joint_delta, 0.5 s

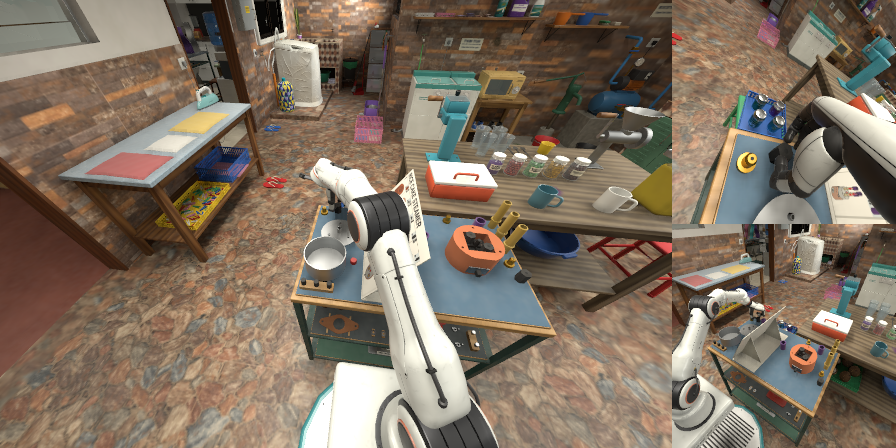R joints -25 52 62 -52 53 54, 825 262 46, 0 0 -100, 93 -36 0, 14, tips 24 41 155, 24 91 156, 9 61 105, -14 58 93, -30 55 85. Torso joints 420. Base. Camera 23 168 730, 70 9 -71, 13 -99 0

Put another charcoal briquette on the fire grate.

R500500500500500500486t501512495i502486495m500500495r500500496l501500496 B500500500
